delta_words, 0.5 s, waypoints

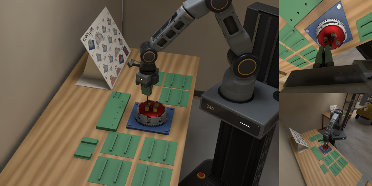R 65 932 1381, 1 100 0, 57 0 82, 4. Base. Camera 1088, 2 56 83, 100 -4 0

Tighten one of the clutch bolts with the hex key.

R right 2 away 1 cw 26 close 4 B500500500
